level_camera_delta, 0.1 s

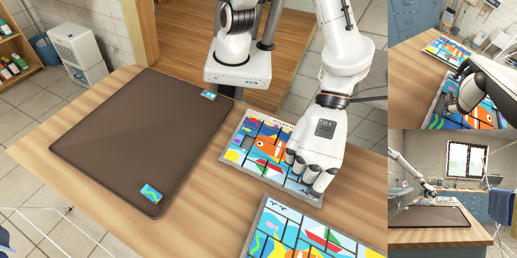R 310 501 239, 15 98 -9, -50 0 -86, 31, tips 23 30 157, 23 103 159, 9 63 98, -14 57 88, -31 56 79. Base. Camera 526, 0 78 63, 100 0 0

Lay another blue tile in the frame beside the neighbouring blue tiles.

R485494499500501500483t502512497i502489497m500499507r500500506l501499505 B500500500
